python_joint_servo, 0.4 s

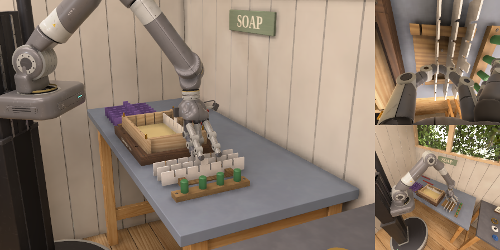R joints -5 39 -4 103 -16 39 51, 623 0 74, 6 -9 -99, 59 -80 11, 0, tips 0 -12 176, 30 123 158, 0 10 178, -30 123 159. Torso joints 799. Base. Camera 886 -1234 575, -21 93 -31, 98 22 -2
arm.servo_j([-0.095, 0.689, -0.062, 1.804, -0.278, 0.687, 0.892])
arm.gripper.move(0.000)
arm.move_thumb(0.000, -0.012, 0.176)
arm.move_index(0.030, 0.123, 0.158)
arm.move_middle(0.000, 0.010, 0.178)
arm.move_ring(-0.030, 0.123, 0.159)
torso.move(0.799)
base.move(0.000, 0.000, 0.000)

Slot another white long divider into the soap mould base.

arm.servo_j([-0.099, 0.632, -0.064, 1.807, -0.290, 0.750, 0.867])
arm.move_thumb(0.000, 0.001, 0.170)
arm.move_index(0.030, 0.110, 0.169)
arm.move_middle(0.000, -0.010, 0.169)
arm.move_ring(-0.030, 0.109, 0.169)
